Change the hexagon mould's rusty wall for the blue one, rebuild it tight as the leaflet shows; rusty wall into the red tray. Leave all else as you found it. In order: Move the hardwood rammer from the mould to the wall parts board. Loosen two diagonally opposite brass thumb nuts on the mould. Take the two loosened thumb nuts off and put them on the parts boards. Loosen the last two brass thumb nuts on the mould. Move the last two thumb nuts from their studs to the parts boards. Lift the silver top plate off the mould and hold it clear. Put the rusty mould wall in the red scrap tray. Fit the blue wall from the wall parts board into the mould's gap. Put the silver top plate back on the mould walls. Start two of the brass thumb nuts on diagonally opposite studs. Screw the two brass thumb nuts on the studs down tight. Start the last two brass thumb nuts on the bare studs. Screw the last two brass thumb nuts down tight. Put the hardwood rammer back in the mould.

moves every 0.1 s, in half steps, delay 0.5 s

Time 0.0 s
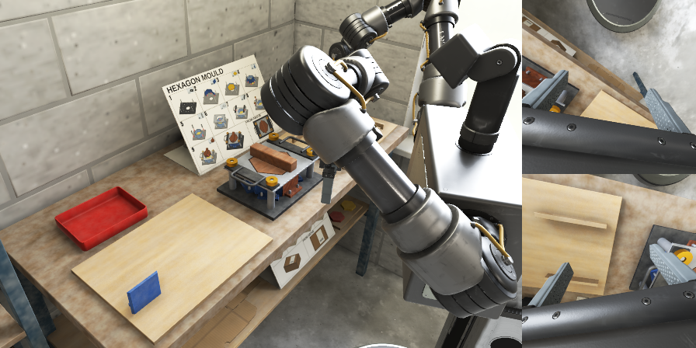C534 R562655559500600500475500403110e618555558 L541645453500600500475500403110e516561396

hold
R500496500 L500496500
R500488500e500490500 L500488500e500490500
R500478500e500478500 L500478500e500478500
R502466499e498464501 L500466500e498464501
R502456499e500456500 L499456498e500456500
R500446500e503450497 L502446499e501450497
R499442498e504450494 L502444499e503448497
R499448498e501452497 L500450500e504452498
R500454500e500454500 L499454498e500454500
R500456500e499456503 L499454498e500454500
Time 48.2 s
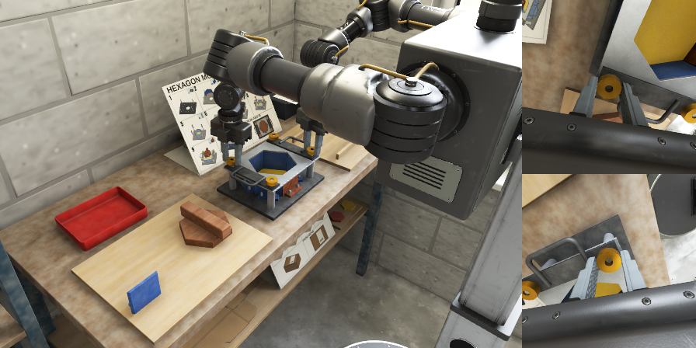C534 R540668530500600500578500438033e582568563 L480668514500600500594500466032e486573458

R500498500502384499500 L499498498500384500500e499496503
R500498500500384500500 L499498498500384500500e499498503
R500498500500382500500 L499498498500382500500e500494500
R500498500500384500500e496492495 L499498498500382500500
R500498500500384500500 L499498498500384500500e499500503
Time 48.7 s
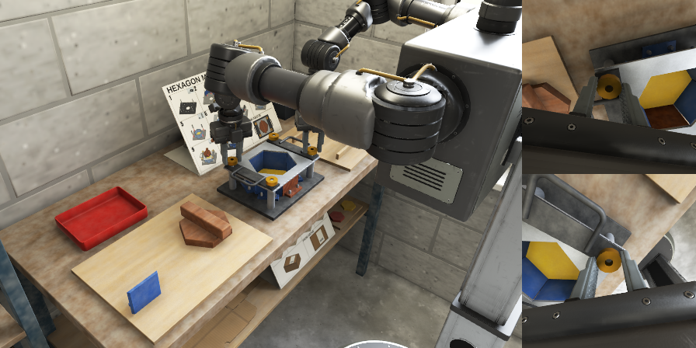C534 R540668530500600500595500531033e580562561 L480668514500600500580500560032e485576458

R500498500500386500500e500500500 L499498498500386500500e499498503
R500498500500382500500e503506503 L499498498500384500500e501494502
R500498500500382500500 L499498498500384500500e500496500
R500498500500382500500e500500500 L499498498500384500500e499498498
R499498498500384500500e503500503 L498498496500384500500e498500501
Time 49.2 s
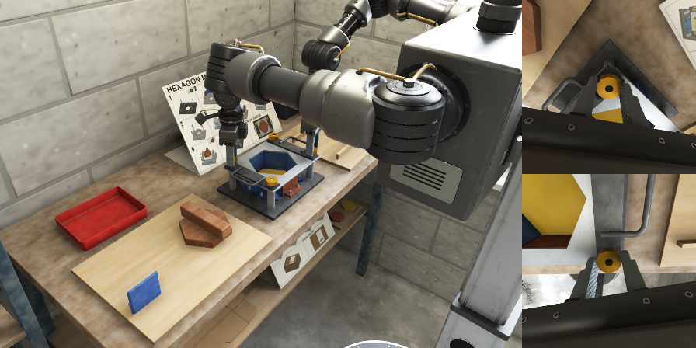C534 R541668530500600500527500596033e578558559 L480668514500600500494500600032e485577458

R499498498500386500500 L498498496500384500500e497502499
R499498498500384500500e503502501 L498498496500384500500e498500501
R499498498500384500500 L499498498500384500500e501498502
R500500500500384500500 L499500498500384500500e500500500
R499498498500384500500 L499500498500384500500e499500503
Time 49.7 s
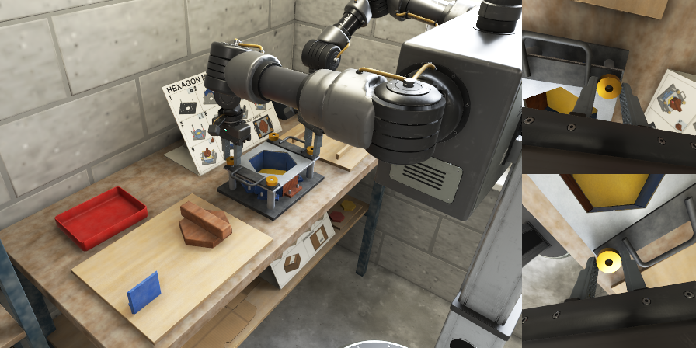C534 R541668530500600500434500575033e578559559 L480668514500600500414500550032e486576458

R499498498500384500500 L499500498500386500500
R499498498500392500500 L499498498499394498500
R500496500500428500500 L499496498499428498500
R500492500500470500500 L499494498500468500500
L501494497
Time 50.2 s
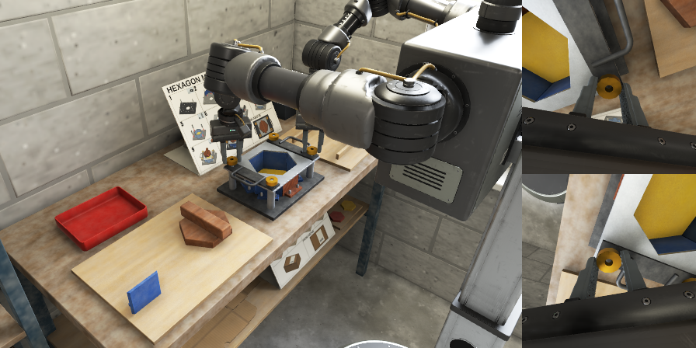C534 R540668531500600500401500486033e577557558 L480668514500600500411500455032e485576457

hold
hold
L500498500
hold
hold
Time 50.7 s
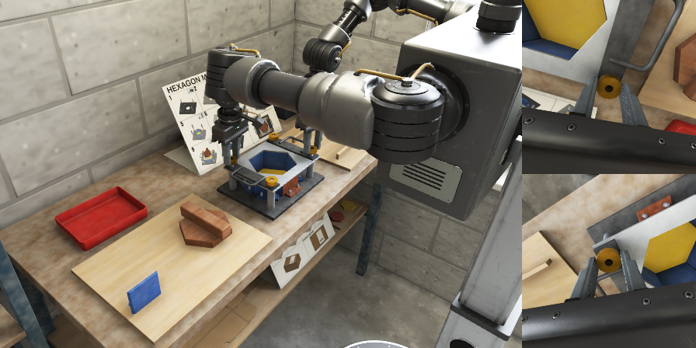C534 R540667530499600500421500439033e576553557 L480667514500600500445500416032e485579457

R501486497 L502486499
R502472499500504500500 L501472497500504500500e493470499
R504456509500524500500 L504454488500520500500e484446487
R510448520500550500500 L507446475500542500500e477434475
R515456531500580500500 L513454458500572500500e465434462
R518474540500602500500 L517476441499596498500e461446453
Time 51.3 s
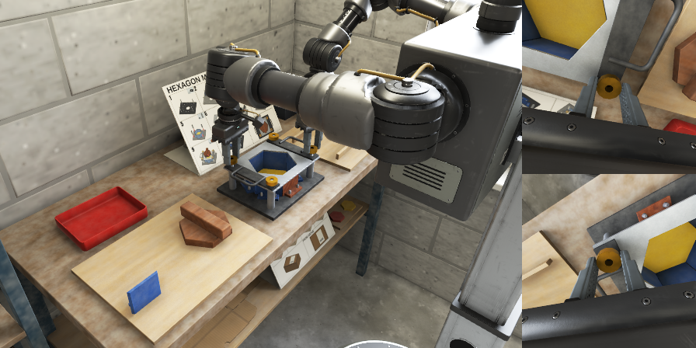C534 R540667530500600500421500439033e577553557 L480667514500600500445500417032e485578457

R520490544500614500500 L520490433499610498500e463458450
R520498544500616500500 L520498433499612498500e469468455
R519500546500618500500 L520500433500616500500e471474456
R521500546500618500500 L519498434500614500500
R520498544500616500500 L520498433498612501500
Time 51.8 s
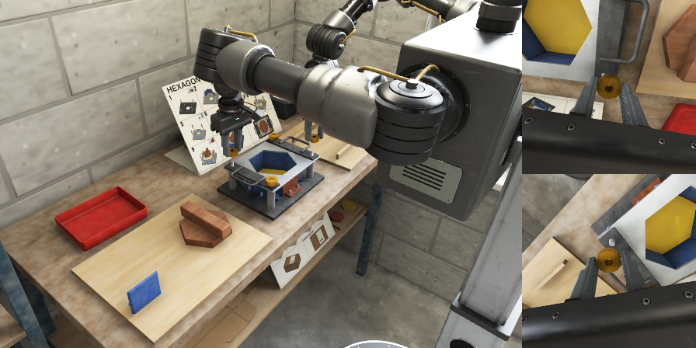C534 R542657535499600500403499474033e584547561 L481657509500600500419500441032e478564450

R522500543500618500500 L519498434498614501500
R520500544500616500500 L520500433500614500500
R521500546500616500500e536514520 L519500434499614498500e486472465
R518502544502616499500e533514517 L520500433499612498500e490472470
R520506544502618499500e533520517 L519504434500614500500
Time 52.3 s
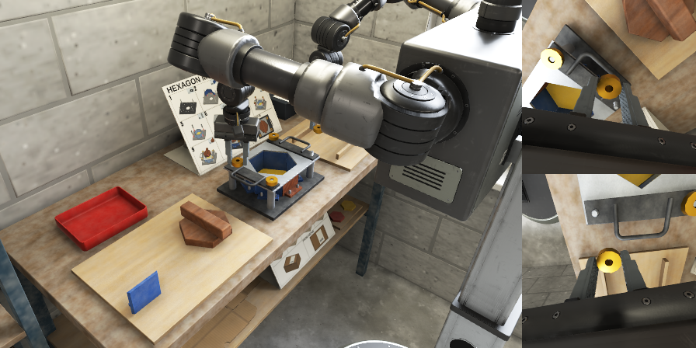C534 R547656546500600500426500567033e594552568 L486656492500600500405500533032e471557439

R520514544500618500500e533528517 L520512433500614500500e484502466
R520524544501616502500e530532516 L519524436500612500500e479526463
R520546544500614500500 L518550439498604501500e481548475
R517568541502604499500 L516578448500590500500e481568480
R511594528500574500500 L510600466500560500500e487600488
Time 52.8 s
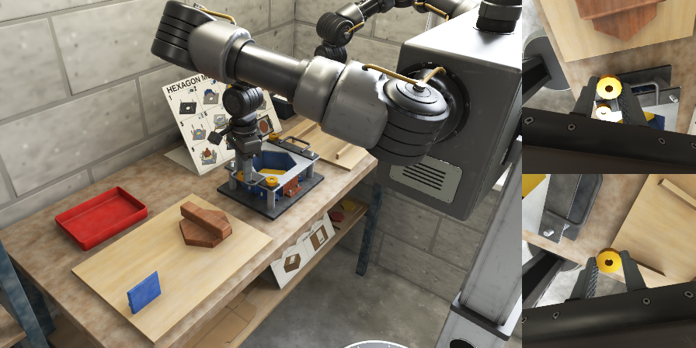C534 R552657557500600500516500599033e603556574 L491656476500600500473500596032e468551431

R505606517500538500500 L502608484500530500500
R502606504500512500500 L501602493e502600499
R500588500 L499582498
R501562497 L502558499
R502538499 L502534499
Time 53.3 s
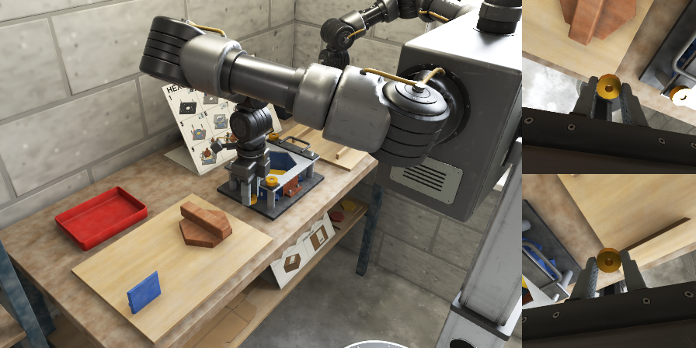C534 R556667567501600500589499546033e608568576 L496668462500600500556500583032e463564424

R500516500501500502500 L502516499
hold
hold
R499500498500500500513 L500502500500502500514
hold
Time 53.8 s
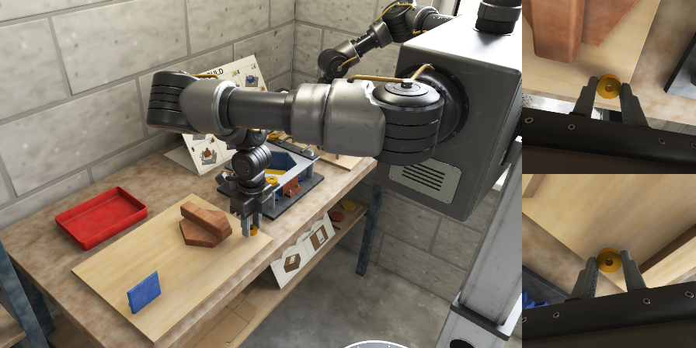C534 R557689569501600500593499537033e605582575 L496689460500600500562500579032e464582425

L500502500500500500500
R500500500
R500496500 L500494500
R500476500 L500474500
R500450500 L500446500
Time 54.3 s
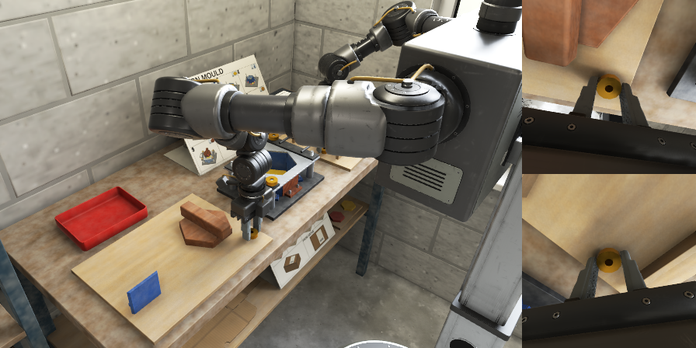C534 R557690568500600500593500536033e605583575 L496690461500600500562500578033e464582424

R500416500 L500414500
R499392498500504500500e515426511 L502390499500502500500e494414490
R492382497500516500500e509420505 L503380503500514500500e501400497
R482384492499534498500 L507382512500532500500
R462406485499566498500 L511406526497566499500
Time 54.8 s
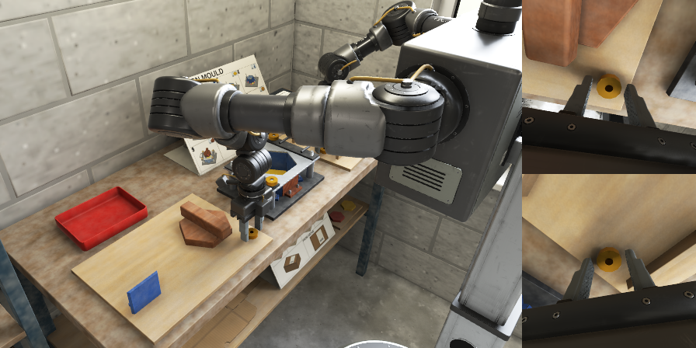C534 R557687568500600500593500536046e606580575 L496687461500600500562500578046e464579424

R442430480499596498500e456470481 L516434539497596499500
R433460478499614498500e443478476 L519464546498614501500
R429478479500618500500e437492472 L520482548500620500500
R430492477500618500500e435494468 L519492546500620500500
R432498476500618500500e437502467 L519496546500620500500
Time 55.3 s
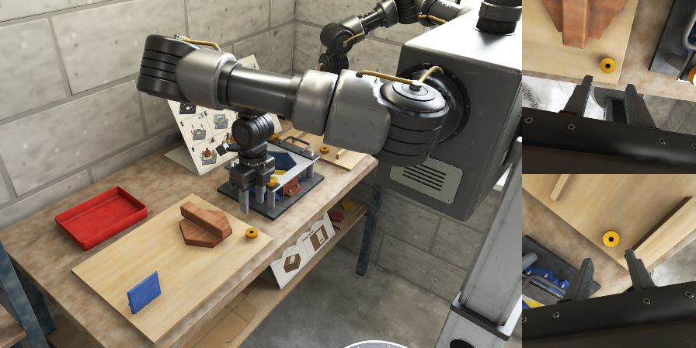C534 R554661567500600500598500522046e607564576 L497661462499600501573500569046e464557423

R432498476500616500500e435498462 L521498546500618500500
R432500476500616500500e439504462 L521500546500620500500
R432500476500616500500e437502457 L519502546500620500500
R432502476500618500500e439512456 L519502546499620498500
R433506478501616502500e443520456 L521504546500618500500
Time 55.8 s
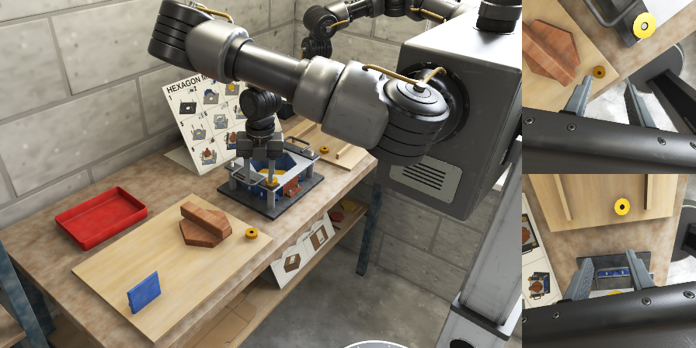C534 R538654562500600500574499433046e592561569 L501654473499600500598501479046e470551434

R437512478501610502500e447522455 L520510544500612500500
R449518482501590502500e452524457 L517518536500594500500
R462520487500564500500 L512520525500566500500
R481512495500534500500 L505512513502534499500
L503510503
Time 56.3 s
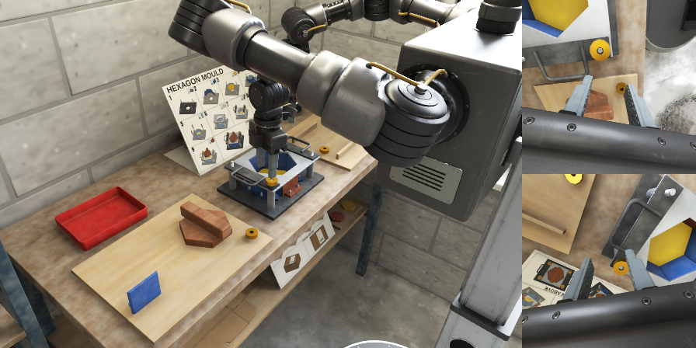C534 R521654556500600499484499401046e577563559 L506654484500600500534500406046e477548445

L499500498500502500500
hold
L500498500
R500508500500512500500 L500506500500512500500
R500520500500532500500 L500520500500534500500
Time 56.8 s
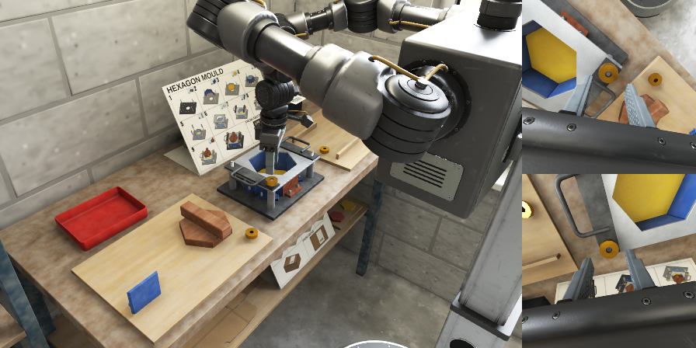C534 R512658553500600499432500426046e569568551 L509658491500600500475500403046e482549451

R500534500502548499500 L500534500500552500500
R499542503502556499500 L501542502500560500500
R500544500500546500500 L500542500500550500500
R500534500500526500500 L500534500500528500500
R501520502501508502460 L499520498500508500460
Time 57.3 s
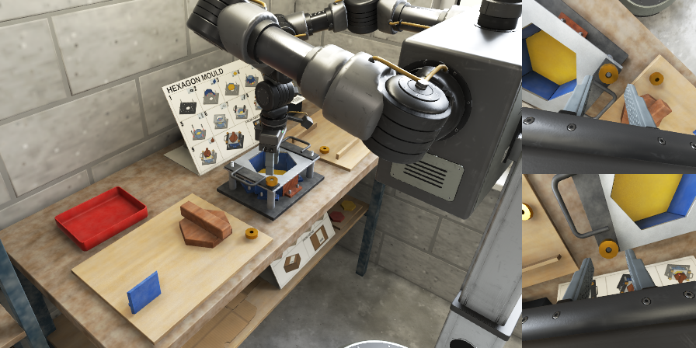C534 R512659553500600500429500430046e569570551 L509658491500600500470500405046e482550452

R502508499501500502460 L502508499502500499460
R502500499500498500460 L502502499502500499460
R502500499500500500468 L500500500500500500464
R500500500500500500500 L499500498
hold
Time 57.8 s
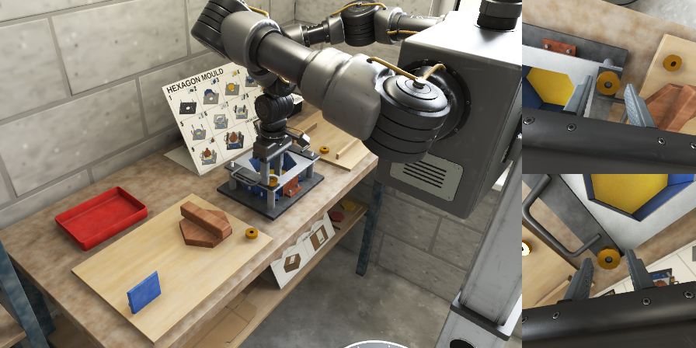C534 R512668553500600500409500458046e568577550 L509668491500600500437500422046e483555455

hold
hold
R500498500500456500500 L499500498501456502500
R500498500500412500500e496480500 L499500498500412500500
R500498500502386499500 L499500498500384500500
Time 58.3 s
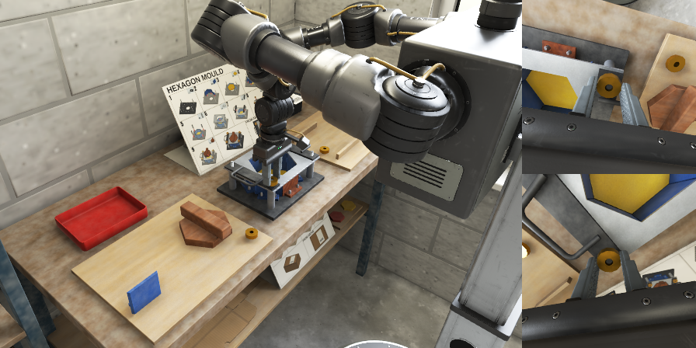C534 R512668553500600500409500458031e569578550 L509668491501600500437501422033e483556454

R499498498502386499500 L499500498500384500500
R499498498502384499500e493470492 L499500498500384500500
R499498498500384500500 L499500498500384500500
R499498498500384500500 L499500498500384500500e496520495
R501498497502384499500 L499500498500384500500
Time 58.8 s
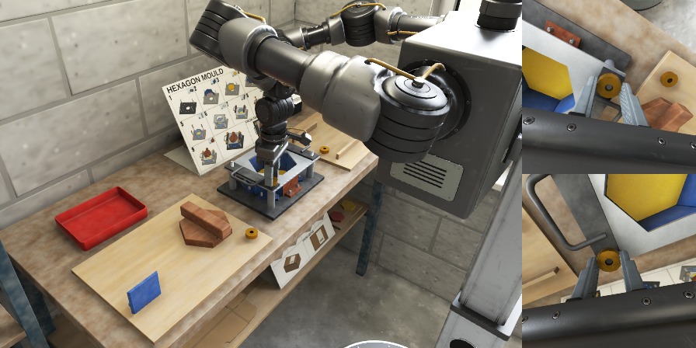C534 R512668553500600500439500421031e568575550 L509668491500600501480501402033e481559453

R501498497502384499500e497492497 L499500498500384500500
R501498497500384500500e500500500 L499500498500382500500
R501498497500384500500e500502500 L499500498500382500500
R501498497500382500500e497498499 L499500498500384500500
R501498497500384500500e500502500 L499500498500386500500
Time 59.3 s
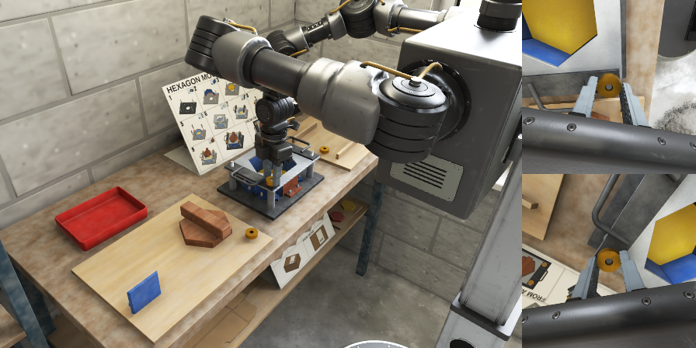C534 R512668553500600499531500405031e567569549 L509668491500600500570501429033e479564451

R501498497500384500500e500502500 L499500498500384500500
R501498497500386500500e500502500 L499500498500384500500
R501498497500384500500e498500501 L499500498500382500500
R501498497500384500500e500498500 L499500498500382500500e498508494
R501498497500382500500e498498501 L499500498500384500500e498502496
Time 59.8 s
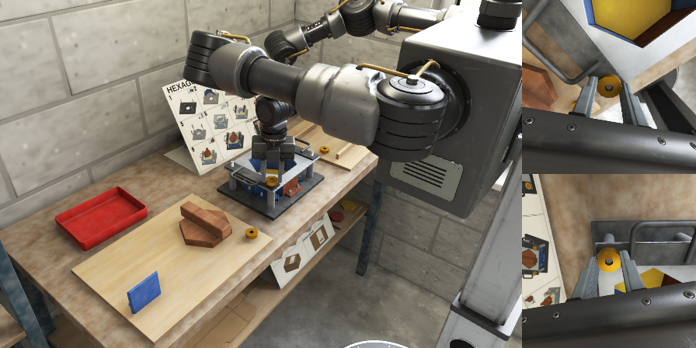C534 R512668554500600499597500474031e566568548 L509668491500600500598500519033e477570449

R501498497500382500500e500500500 L499500498500384500500e500500500
R501498497500384500500e501502502 L499500498500384500500e500494500
R501498497500384500500e499500503 L499500498500384500500
R501498497500386500500e499498503 L499500498500384500500e499500498
R501498497500384500500e499496503 L499500498500382500500e499500498
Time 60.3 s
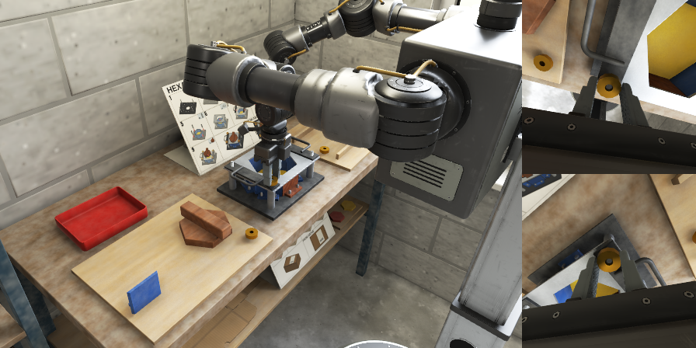C534 R511668553500600500575500566031e566568548 L509668491500600500538500593033e476573447

R501498497500384500500e501498502 L499500498500384500500
R502498499500384500500e502500504 L499500498500386500500e501498502
R502498499500384500500e503500503 L499500498500384500500e502494504
R502498499500386500500e502500504 L499500498500384500500
R502498499500384500500e500496500 L499500498500382500500e499504503
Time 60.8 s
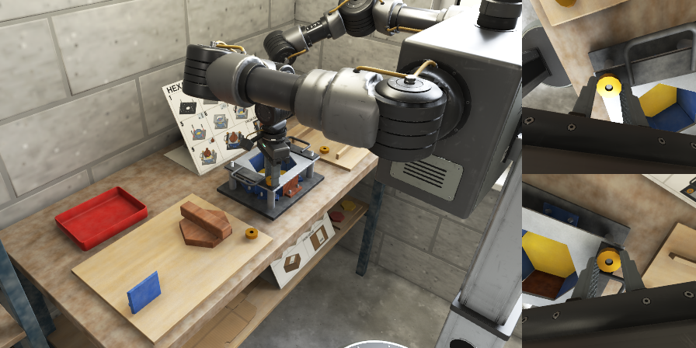C534 R511668553500600500486500599031e566568548 L509668491501600500443500582033e476573447

R502498499500384500500 L499500498498384501500e500502500
R502498499500390500512 L499500498498390501510
R502498499500428500500 L499500498500428500500
hold
R499498498500494500500
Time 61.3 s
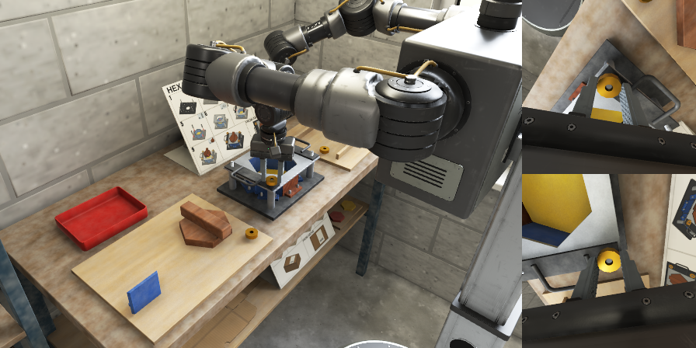C534 R512668553500600500410500544031e566568548 L509668491500600500400500499033e476574447

R500500500500508500500 L503498501500508500500
R500500500500544500500 L501498502500544500500e506486509
R500500500500586500500 L500500500500584500500
R500500500500610500500 L500500500500610500500
R502504499500616500500 L502502499500616500500e506476510
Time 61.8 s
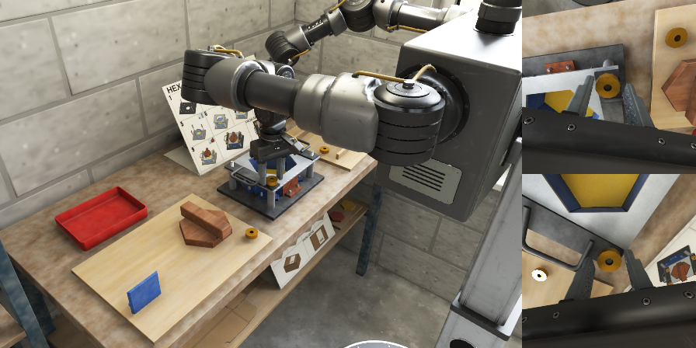C534 R512668553500600500400500493043e566565547 L509668491500600500414501449043e475575446

R500500500500614500500 L500498500500616500500
R502500499500616500500 L500498500500616500500
R501498502500616500500 L502500499500616500500e509472511
R500500500500616500500 L500500500500616500500
R500500500500616500500 L500500500500616500500
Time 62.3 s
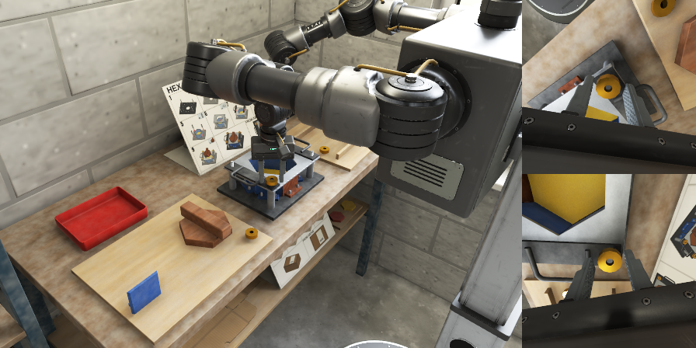C534 R512668553500600500417500556043e567569549 L509668491500600500401500513043e476571448

R502500499500616500500e498512501 L500498500500618500500
R500500500500616500500e500498500 L500498500500618500500
R499500498500616500500e497494499 L500498500500616500500
R501500497500616500500 L501500497500614500500
R500496500500616500500e501502502 L500498500502616499500
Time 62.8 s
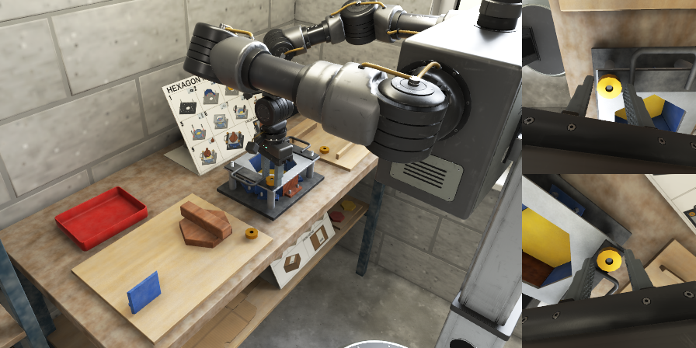C534 R512668553500600500500500600043e568576550 L509668491500600500456500590043e478565450

R501500502500616500500e498498501 L500500500502616499500
R500500500500616500500e497496499 L500500500500616500500e505492502
R499500498500616500500 L500500500500616500500
R500500500500616500500e500502500 L500500500500616500500e497506497
R500500500500614500500e502498499 L500500500500614500500
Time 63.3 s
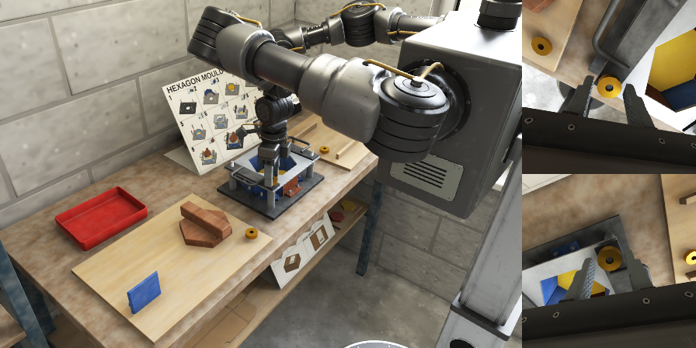C534 R512668553500600500584500554043e569577550 L509668491500600500551500586043e481559453

R500498500500616500500e500494500 L502500499500616500500e497506497
R502500499498616501500e499500503 L502500499500616500500
R502500499500616500500e500500500 L499500498500616500500e497504497
R500500500500616500500e500500500 L498498501500616500500e497500499
R500500500500618500500e500502500 L500500500500618500500e493508494
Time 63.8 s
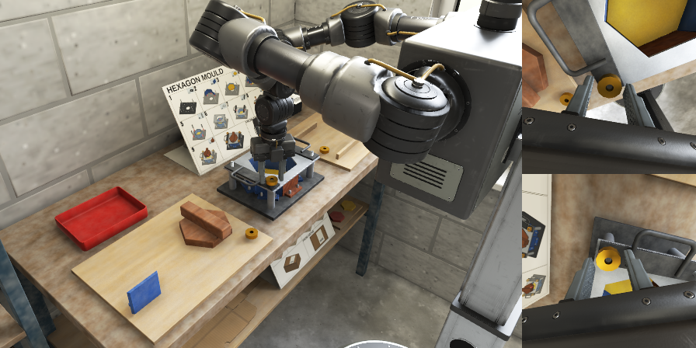C534 R512668553500600500592500460043e568576550 L509668491500600500600500505043e482558453

R500498500500618500500e500498500 L500500500500618500500e500502500
R500500500500616500500e499500498 L502500499500614500500
R500500500500614500500e500502500 L502500499500614500500e499500503
R502500499498614501500 L500498500500616500500
R502500499498616501500 L500500500500618500500
